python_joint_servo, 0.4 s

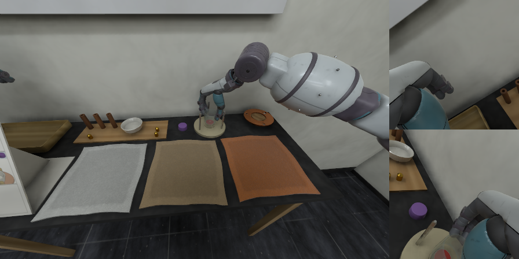R joints 112 51 -67 115 72 -71 23, 728 -117 82, 0 -1 -100, 78 63 0, 51, tips 22 20 153, 30 92 155, 5 92 154. L joints 80 68 0 105 71 -102 15, 659 557 259, 0 0 -100, -100 0 0, 119, tips 21 13 152, 30 -130 154, 6 -130 154. Torso joints 275. Base. Head -5 42. Camera 263 -7 411, 74 -6 -67, -9 -100 0
right.servo_j([1.952, 0.898, -1.161, 2.015, 1.262, -1.233, 0.405])
right.gripper.move(0.051)
right.move_thumb(0.022, 0.020, 0.153)
right.move_index(0.030, 0.092, 0.155)
right.move_middle(0.005, 0.092, 0.154)
left.servo_j([1.399, 1.193, -0.006, 1.839, 1.234, -1.778, 0.257])
left.gripper.move(0.119)
left.move_thumb(0.021, 0.013, 0.152)
left.move_index(0.030, -0.130, 0.154)
left.move_middle(0.006, -0.130, 0.154)
torso.move(0.275)
base.move(0.000, 0.000, 0.000)
head.move(-0.087, 0.733)

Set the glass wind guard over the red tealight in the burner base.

right.servo_j([1.946, 0.905, -1.175, 2.020, 1.256, -1.209, 0.410])
right.gripper.move(0.037)
right.move_thumb(0.022, 0.031, 0.152)
right.move_index(0.030, 0.085, 0.154)
right.move_middle(0.005, 0.089, 0.154)
left.servo_j([1.396, 1.193, -0.004, 1.839, 1.234, -1.778, 0.257])
